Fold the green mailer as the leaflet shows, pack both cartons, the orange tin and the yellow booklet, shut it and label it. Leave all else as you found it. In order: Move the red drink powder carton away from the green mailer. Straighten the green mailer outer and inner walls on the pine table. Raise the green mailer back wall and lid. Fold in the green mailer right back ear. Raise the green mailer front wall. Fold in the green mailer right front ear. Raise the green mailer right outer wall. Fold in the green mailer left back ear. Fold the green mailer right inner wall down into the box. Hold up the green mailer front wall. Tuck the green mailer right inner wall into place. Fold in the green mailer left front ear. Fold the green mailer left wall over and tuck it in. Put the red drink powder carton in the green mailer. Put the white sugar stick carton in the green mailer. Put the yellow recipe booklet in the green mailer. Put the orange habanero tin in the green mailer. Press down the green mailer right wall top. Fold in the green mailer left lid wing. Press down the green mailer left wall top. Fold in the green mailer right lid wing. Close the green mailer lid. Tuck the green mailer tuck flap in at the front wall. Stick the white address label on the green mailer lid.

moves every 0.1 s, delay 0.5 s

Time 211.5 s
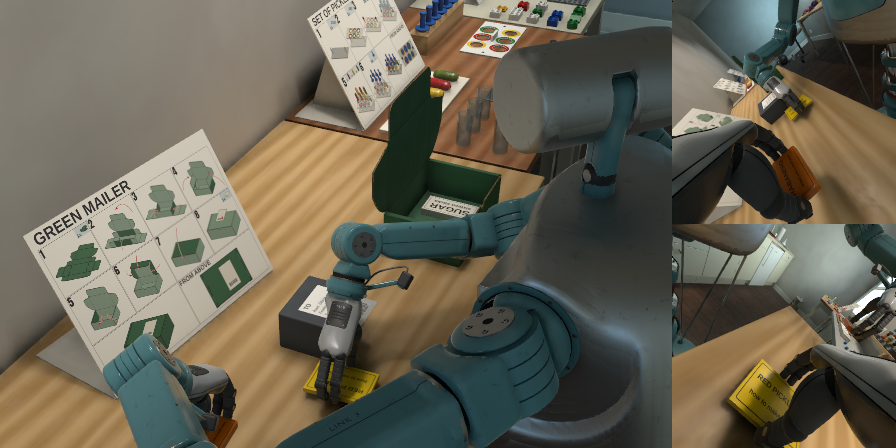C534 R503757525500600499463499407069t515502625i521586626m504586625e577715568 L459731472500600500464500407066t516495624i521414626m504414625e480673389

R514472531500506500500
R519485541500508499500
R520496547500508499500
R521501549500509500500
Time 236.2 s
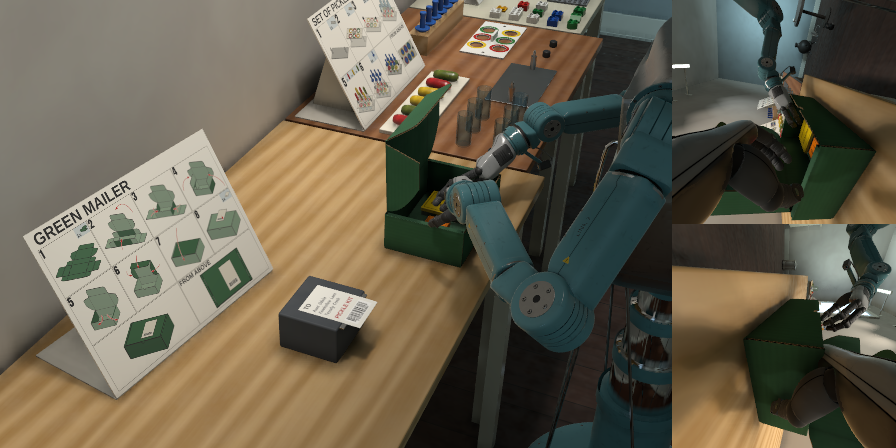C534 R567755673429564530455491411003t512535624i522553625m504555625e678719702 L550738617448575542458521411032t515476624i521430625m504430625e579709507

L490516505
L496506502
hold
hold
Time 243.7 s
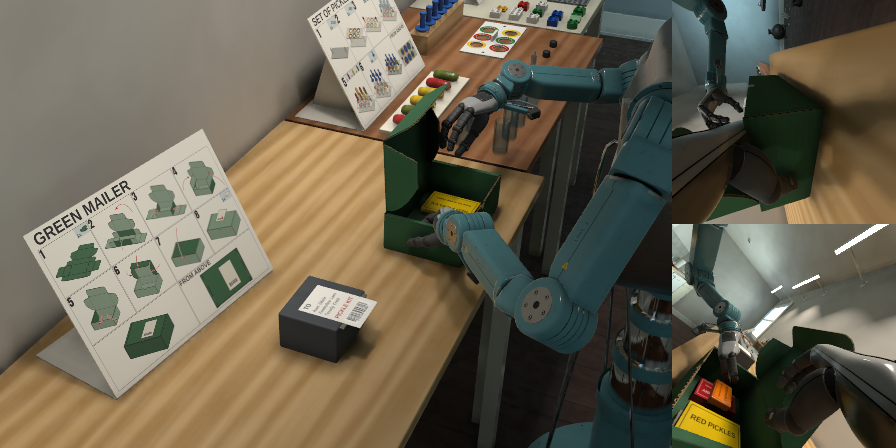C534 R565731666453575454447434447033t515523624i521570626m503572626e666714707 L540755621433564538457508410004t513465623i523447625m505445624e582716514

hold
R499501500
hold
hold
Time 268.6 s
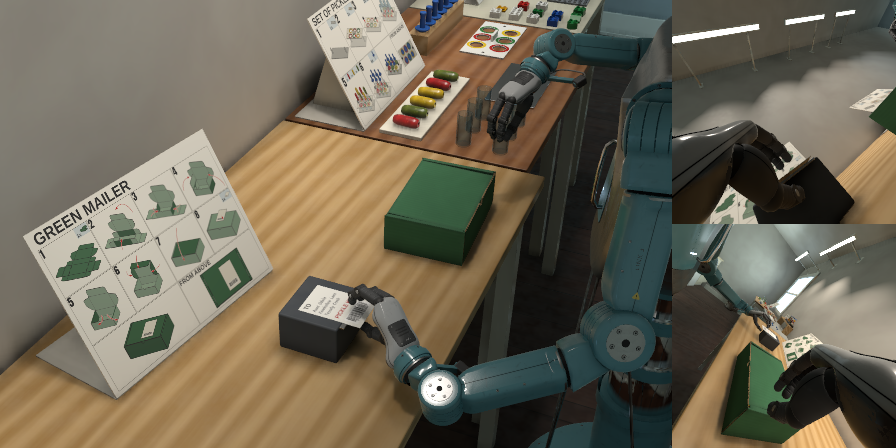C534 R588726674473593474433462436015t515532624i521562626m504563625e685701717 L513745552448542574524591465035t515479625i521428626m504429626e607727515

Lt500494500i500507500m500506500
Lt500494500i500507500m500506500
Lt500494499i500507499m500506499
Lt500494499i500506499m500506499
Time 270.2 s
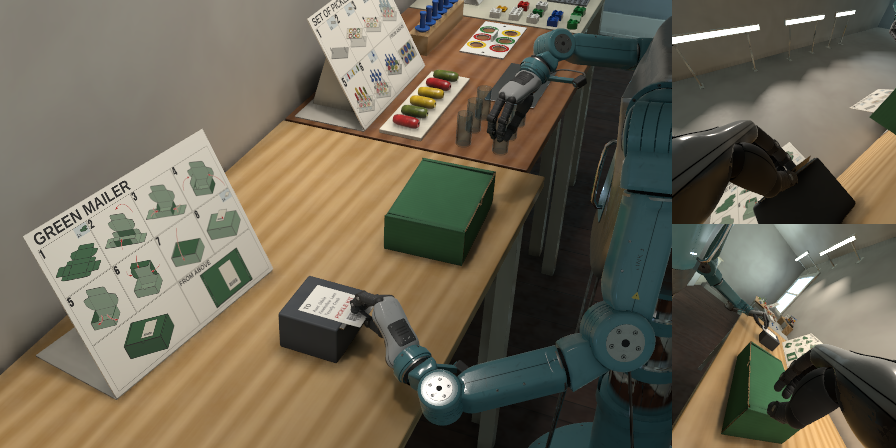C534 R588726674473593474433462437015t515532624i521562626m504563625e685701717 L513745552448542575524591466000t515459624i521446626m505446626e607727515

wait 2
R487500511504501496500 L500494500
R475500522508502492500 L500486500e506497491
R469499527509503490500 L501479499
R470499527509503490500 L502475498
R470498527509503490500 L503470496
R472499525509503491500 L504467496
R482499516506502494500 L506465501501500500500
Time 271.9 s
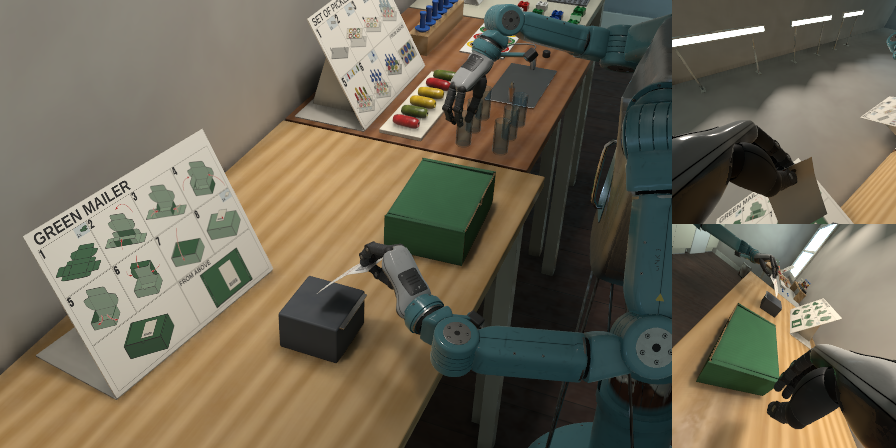C534 R570726692494600494424491436015t515532624i521562626m504563625e658698718 L517721556449542575526591467000t515459624i521448625m505448625e616723506

L517499552504499496500
R500500500 L517500552504499496500
L517500552505500497500
L517499553505500497500
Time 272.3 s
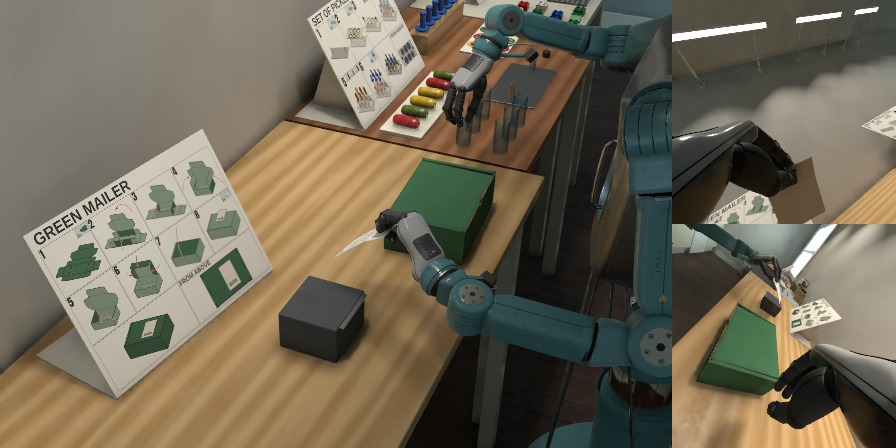C534 R570726692493600494423491436015t515532624i521562626m504563625e658698718 L525719578450539577531591474000t515459624i521448625m505448625e621727513

L516499549504500496500e501507527
L510500530e499503515
L504500510e499501504
Le499500500
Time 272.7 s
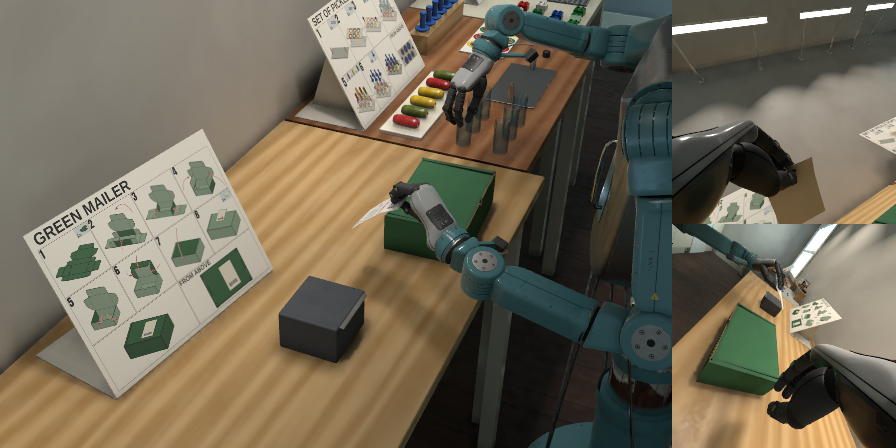C534 R570726692493600494423491436015t515532624i521562626m504563625e658698718 L532719601451537579536591480000t515459624i521448625m505448625e623731522

Le499500499
L499501500
hold
Lt502489496m500504498 B496498505
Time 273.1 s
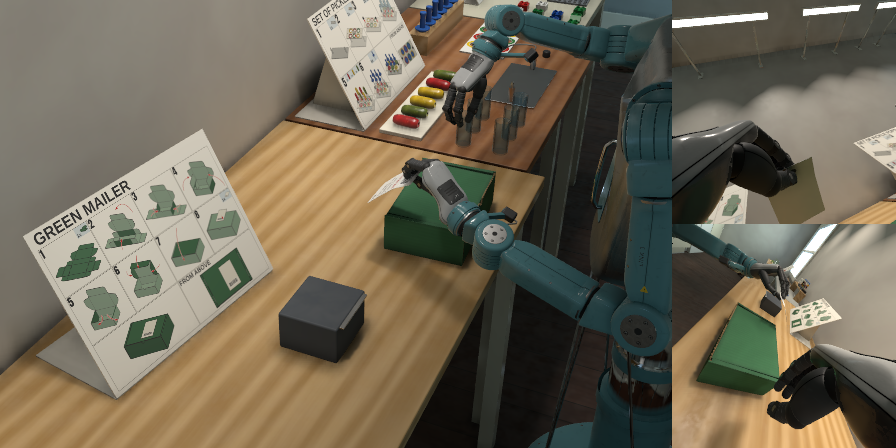C534 R570726692493600494423491436015t515532624i521562626m504563625e658698718 L538718620452534581540590485000t515459624i521448625m505448625e625734533

B487490517
B476480532
B468474541
B469475540
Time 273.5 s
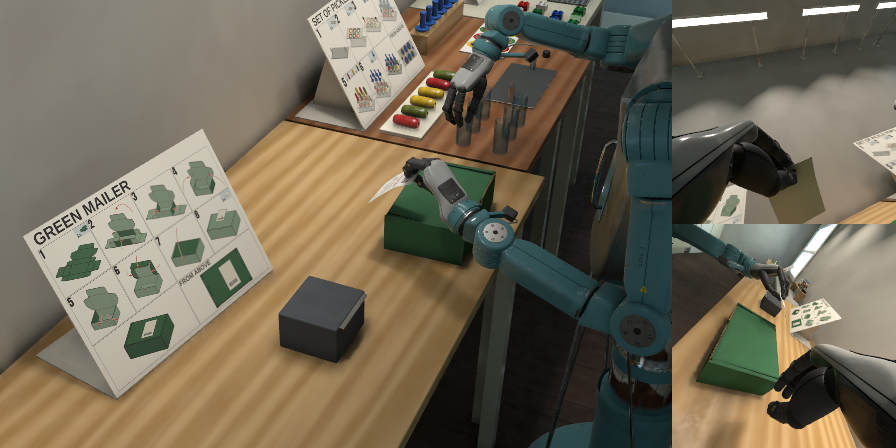C534 R570726692493600494423491436015t515532624i521562626m504563625e658698718 L538718620453534581540590485000t515459624i521448625m505448625e625734533

B477482529
B490492513
hold
hold
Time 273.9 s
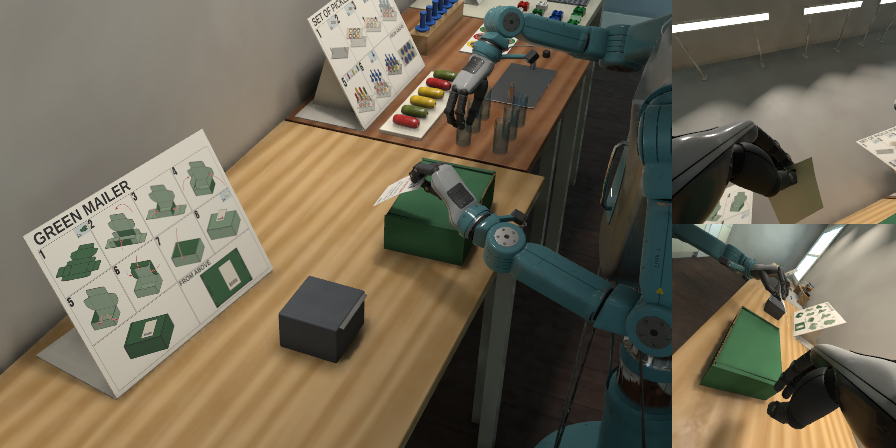C534 R571726689494600494427492432015t515532624i521562626m504563625e658698720 L543719615449534579541590487000t515459624i521448625m505448625e634734533

hold
L502499500
hold
hold
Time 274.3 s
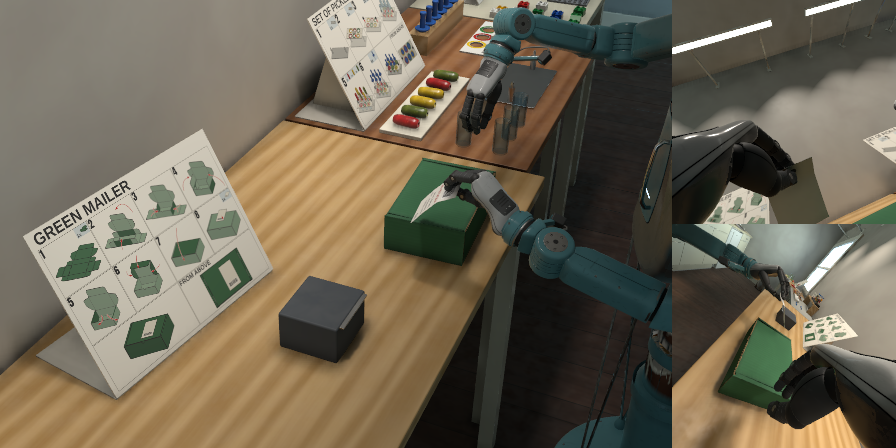C534 R577726684494600493433491426015t515532624i521562626m504563625e660698722 L556718608442534574542590491000t515459624i521448625m505448625e653734534

hold
hold
B500496500
B500484500
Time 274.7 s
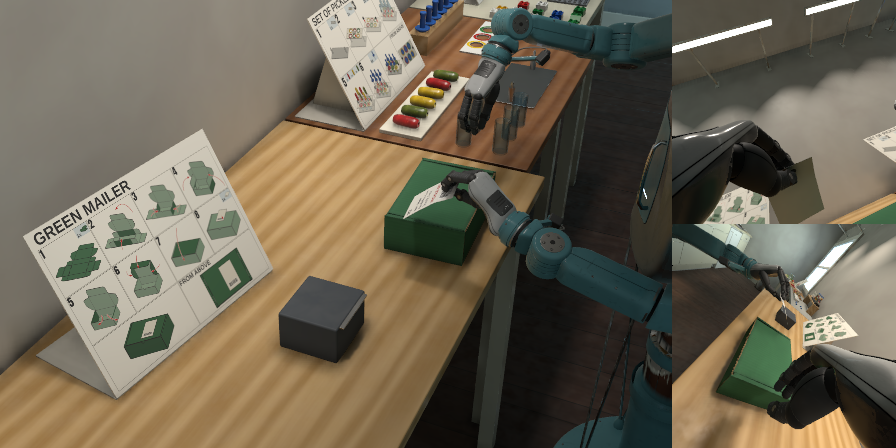C534 R576726684494600493433491426015t515532624i521562626m504563625e660698722 L555718608442534574542590491000t515459624i521448625m505448625e652734534

B500468500
B500456501
B500453501
B500458501
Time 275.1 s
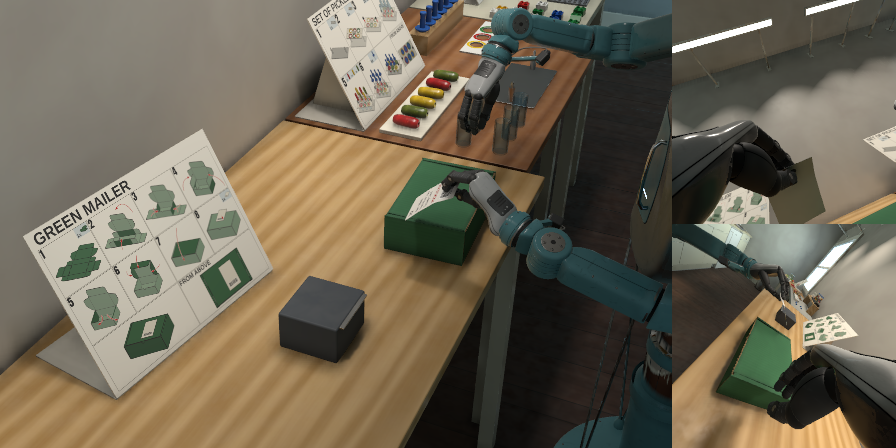C534 R576726684494600493433491426015t515532624i521562626m504563625e660698722 L555718608442534574542590491000t515459624i521448625m505448625e652734534

B500471500
B500487500
hold
hold
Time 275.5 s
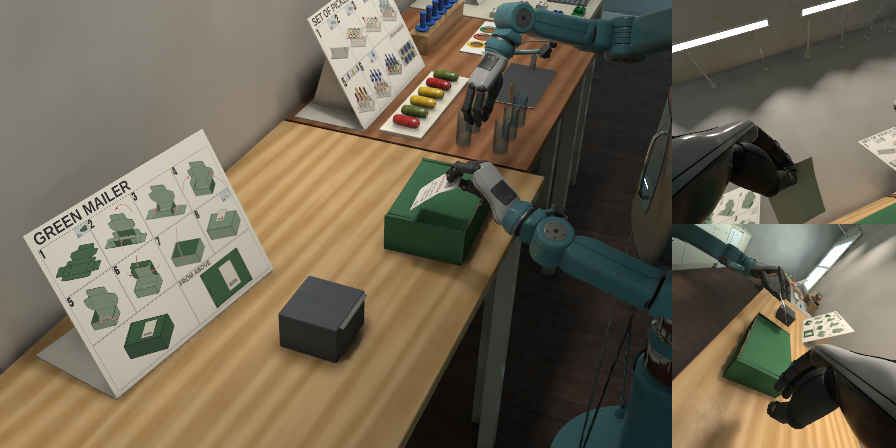C534 R580726695494600494433491426015t515532624i521562626m504563625e664698734 L559718620442534574542590491000t515459624i521448625m505448625e656734546

hold
hold
hold
hold
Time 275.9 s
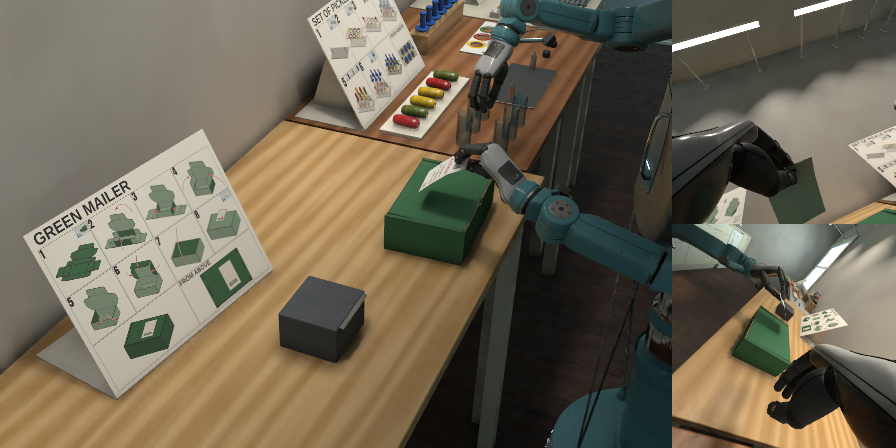C534 R584726709494600493433491426015t515532624i521562626m504563625e668698747 L563718634442535574542590491000t515459624i521448625m505448625e661734559

hold
hold
Le497499494
R499500499 L500500501e495499491
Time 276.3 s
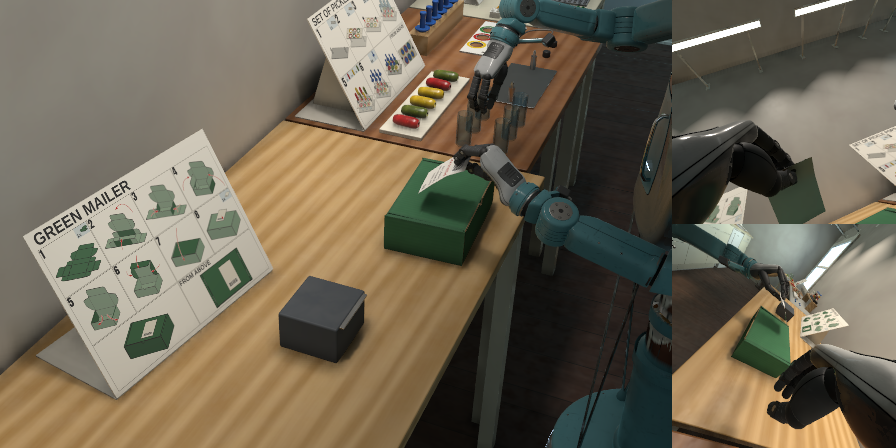C534 R584726708494600493433491426015t515532624i521562626m504563625e668698746 L563718632442534574542590491000t515459624i521448625m505448625e661734558

R488500485501499499500 L505501516e497501503
R474500469501498499500 L510502535e502503521
R466499460502497499500 L510510537500500499500e508504532
R465499458502497499500 L507518526e513502532
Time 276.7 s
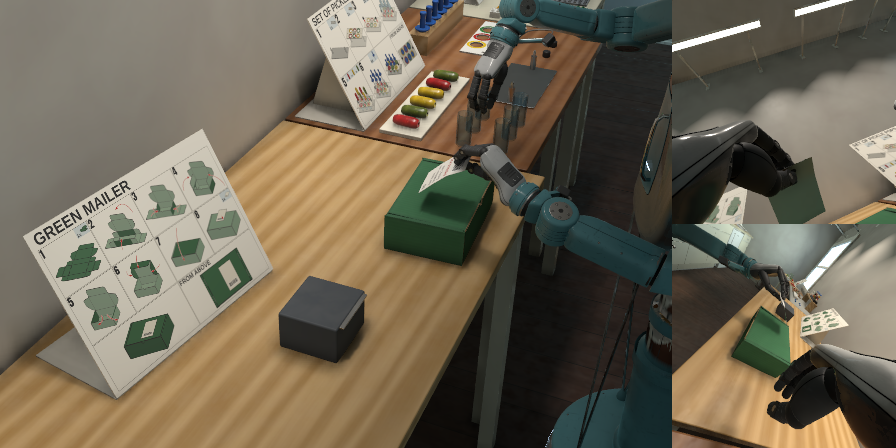C534 R584726708494600493433491426015t515532624i521562626m504563625e668698746 L563718632442534574542590491000t515459624i521448625m505448625e661734558

R465499457502498499500 L505524513500500498500e514500526
R465499457502498499500 L502525504500500498500e510499516
R465499458502497499500 L500524500498501496500
R466499459502497500500 L499521500497501495500
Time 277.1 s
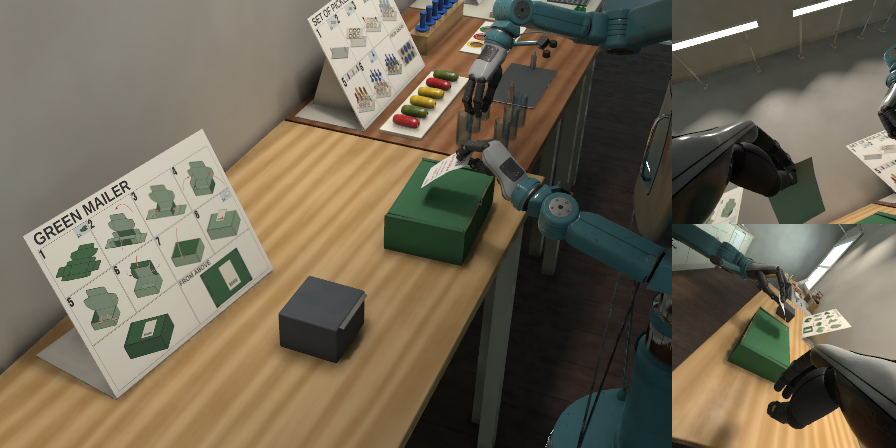C534 R579726701495600494434492425015t515532624i521562626m504563625e661699742 L565719639442534574542590491000t515459624i521448625m505448625e660734560

R477500471 L499518500497500493500
R491500489 L500516500497500493500
R499500500500500500500 L501511500498500495500
hold
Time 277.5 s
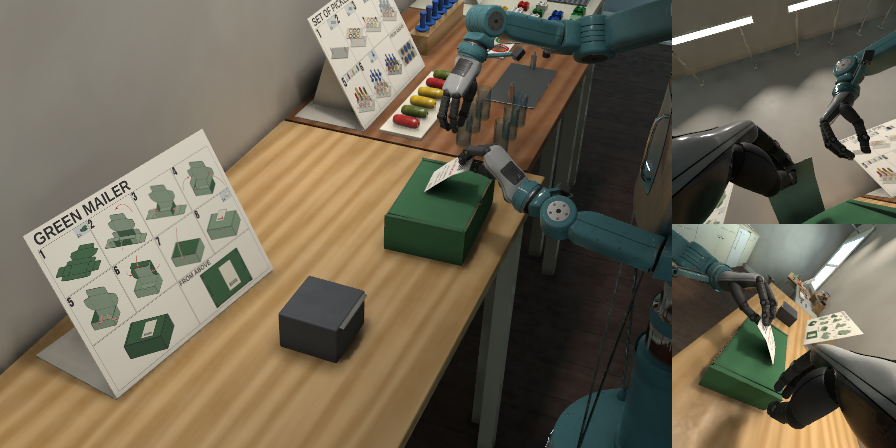C534 R564726684498600497437496422015t515532624i521562626m504563625e642697729 L567728647442536573544589491000t515459624i521448625m505448625e665734572

hold
hold
R494507483t500498500i500502500m500501500
R488514466t500492500i500507500m500507500
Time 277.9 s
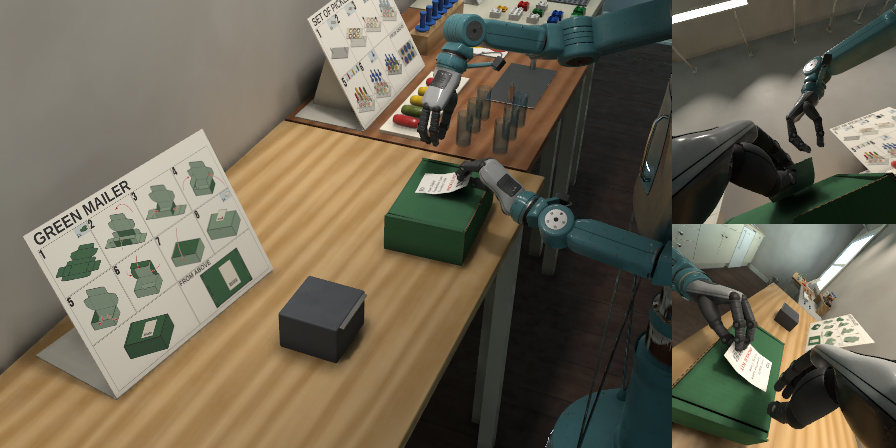C534 R554726672499600499439498420015t515532624i521562626m504563625e632694718 L567736647446544572552585487000t515459624i521448625m505448625e663735568

R486518460t500491500i500508500m500508500 L499500500
R488520466
R493523480i500503500m500503500
R497524493
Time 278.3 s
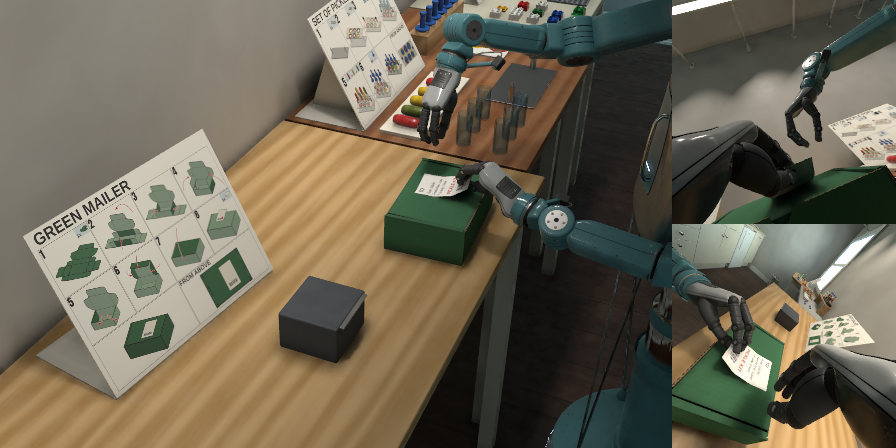C534 R554726672499600499440499420015t515532624i521562626m504563625e632693718 L567738646447545572553584487000t515459624i521448625m505448625e663735567

R499519499
R500513500
hold
R501503500
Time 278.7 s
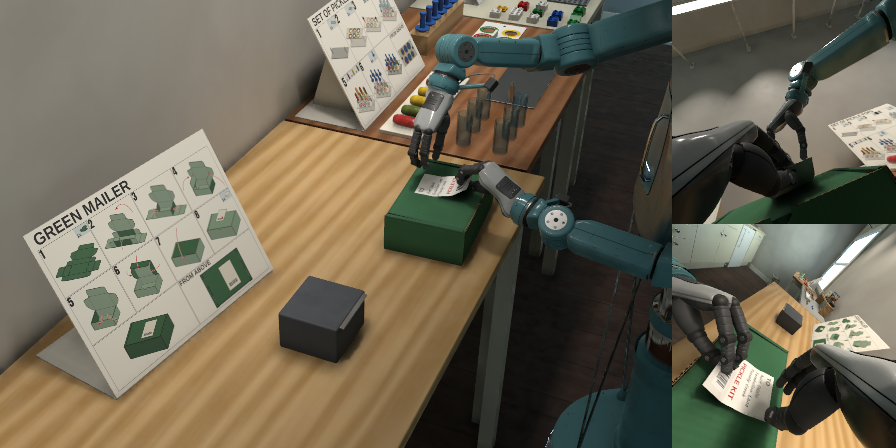C534 R549733657500600499440499420031t515524624i521570626m504570625e627694705 L567738647447545572553584487000t515459624i521448625m505448625e663735567

hold
hold
Lt502492497i500506498m500504498
Lt501497499i500502499m500501499
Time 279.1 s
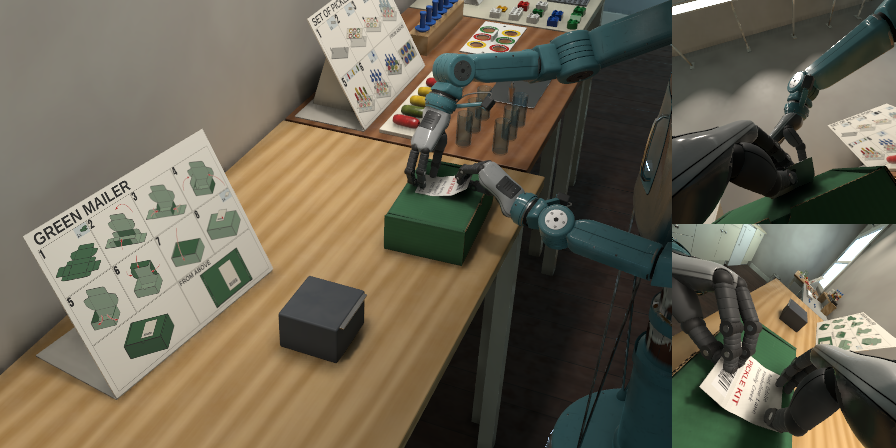C534 R548741656499600499439498420033t515523624i521571626m504571625e627696702 L567738647447545572553584487000t515459624i521448625m505448625e663735567

Lt500501500i500499500m500499500
Lt500501500i499498500m500499500
Rt500500501 Lt500502500i500498500m500498500
Lt500503500i500497500m500497500
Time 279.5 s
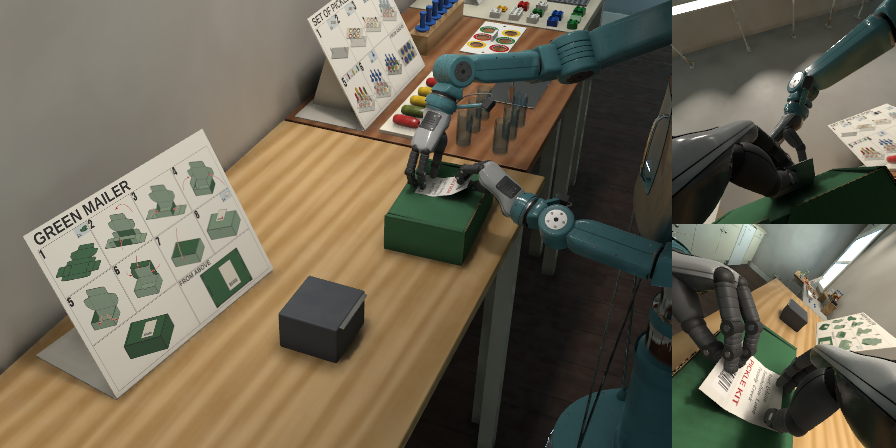C534 R548741655499600499439499420033t515523624i521571626m504571625e627696702 L567738647447545572553584487000t515459624i521448625m505448625e663735568

Lt500506500i500494500m500493500
Lt500514500i500489500m500488500
Lt500516500i500489500
Lt500514500
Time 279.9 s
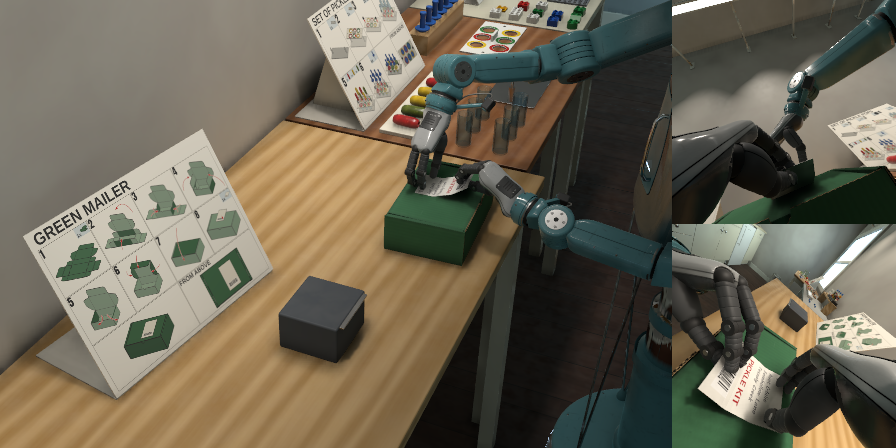C534 R548741655499600499440499420033t515523624i521571626m504571625e627696702 L567738647447545572553584487000t515460624i521447625m505446625e663735568

hold
Lt502505500
Rt500500499 Lt502504500
R500504501 Lt502503500
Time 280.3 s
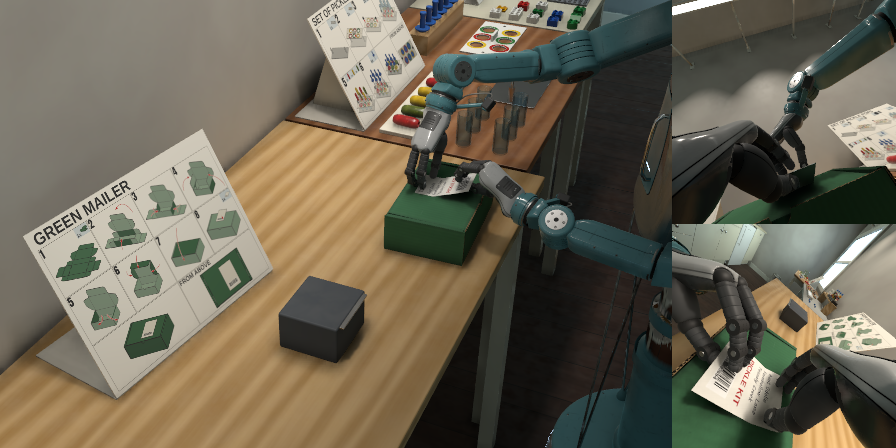C534 R548741655499600499439499420033t515523625i521571626m504571625e627696702 L567738647447545572553584487013t515467624i521440625m505439625e663735567

Lt502502500
Lt502501501
Rt499501500 L503500499t502500501
L513499495t501499501
L523497491499501500500
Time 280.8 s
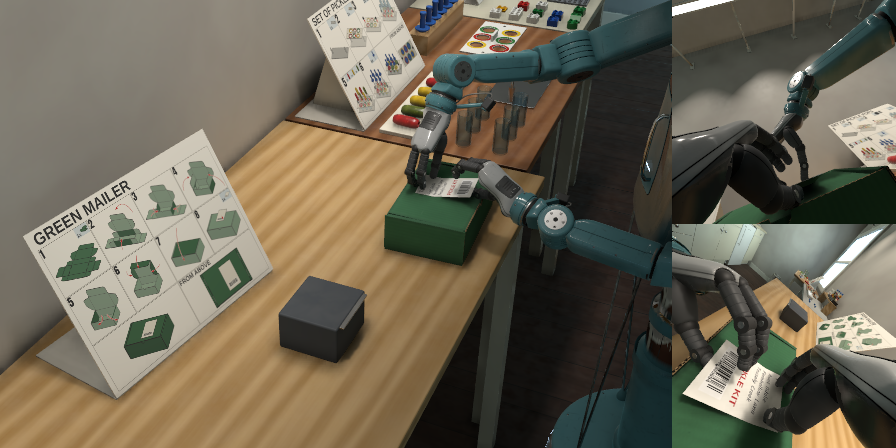C534 R548741655499600499439499420033t515523625i521571626m504571625e627696702 L567737647447545572553584487031t514478624i521433625m505433625e663735568

L526500486495505501500t500497500
L523504485490511502500t499496500
L517508486485515502500
Rt499501501 L512510487483517502500
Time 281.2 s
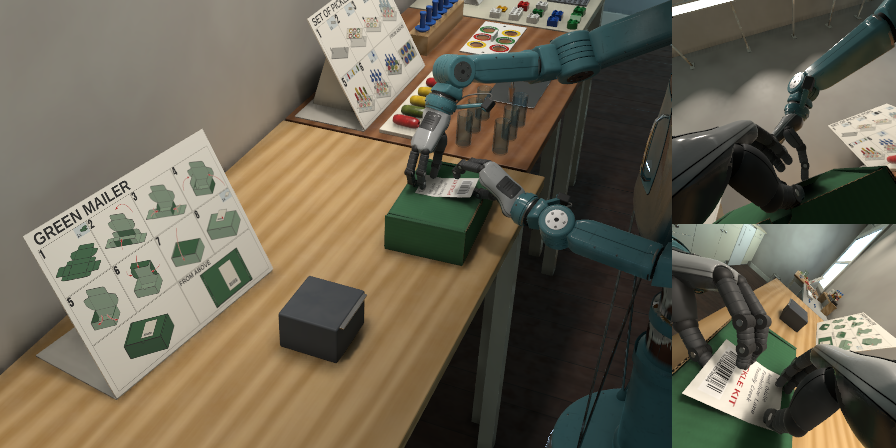C534 R548741655499600499440499420034t516522624i521571625m504571625e627696702 L568737646447545572553584487030t515478624i521433625m505433625e663735567

L509512487482518502500
L508514487482518502500
L503520489484516502500
L498525493487513502500
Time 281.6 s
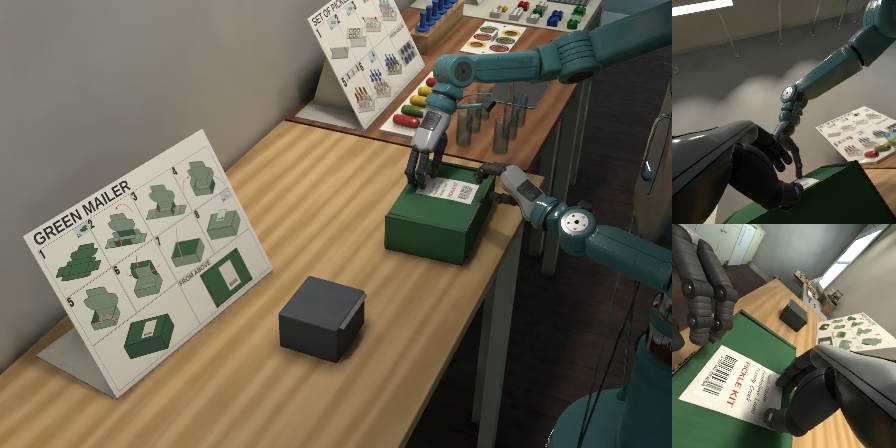C534 R548741655499600499439498420033t515523624i521571626m504571625e627696702 L579738641454552572549582472027t515475625i521433625m505433625e665732553

L492522499492508501500
R502504501 L489515502
R508505498t498501499 L492508503
R516505495
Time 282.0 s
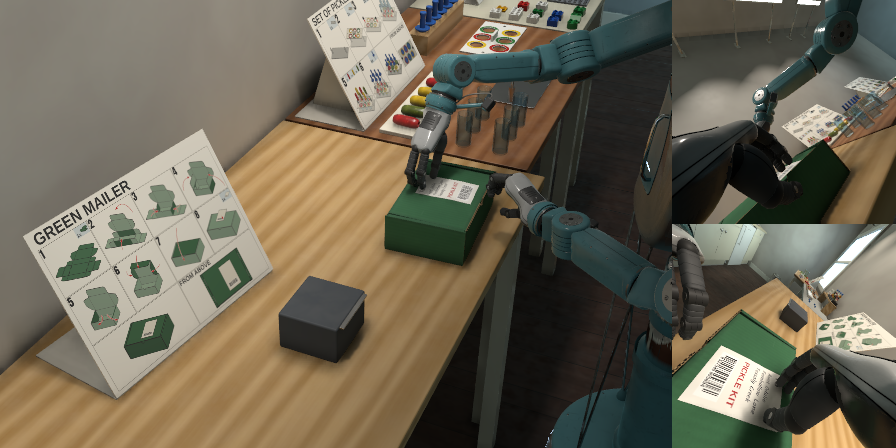C534 R548741655499600499439499420033t515523625i521571626m504571625e627696702 L583744635469569566535573441026t515474625i521433625m505433625e638718527

R520505493t502499500
R520504493t503498500 Lm499499501
R520504492 Lm499498501
R520504493t503498501
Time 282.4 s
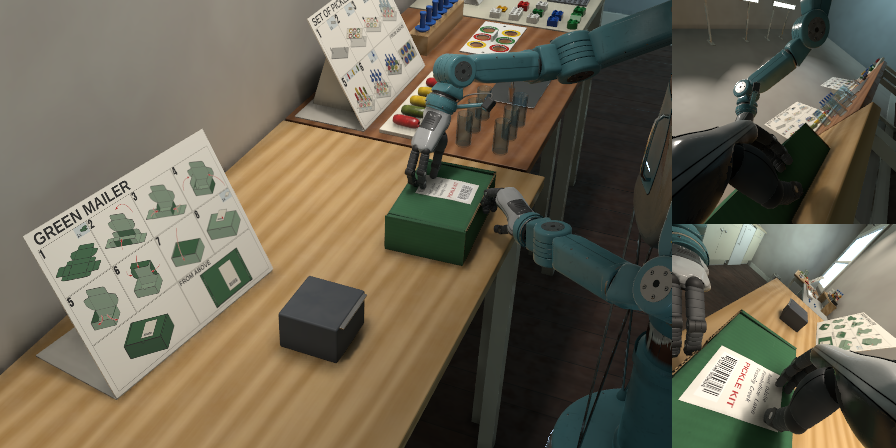C534 R548741655499600499439499420032t514523625i521571626m504571625e627696702 L580752635474574562528567431026t515474625i521433625m505433625e629715526

R520504493t503498501
R520504493 Lm499498500
R520504492
R519505493t503498500
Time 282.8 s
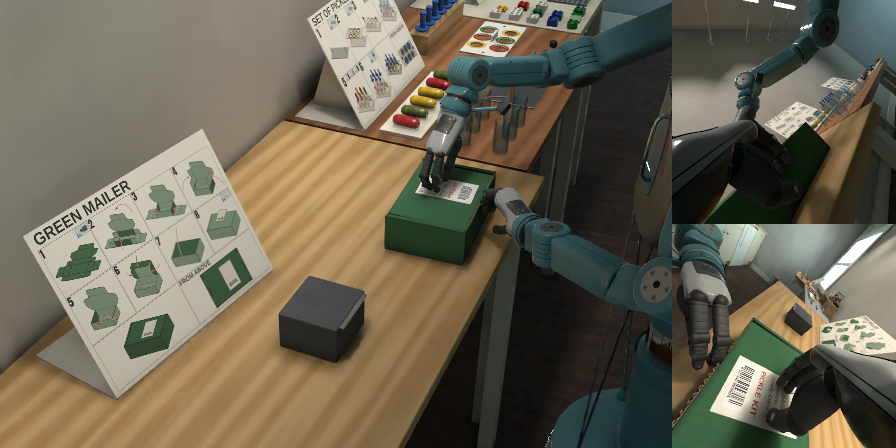C534 R556741652498600499439498420032t513524624i521571626m504571625e631701706 L580752635474574562528567431026t515474625i521433625m505434625e630715526

R513504496e506504506 L498501500
R506504499
Rt503497501
Lm500498501
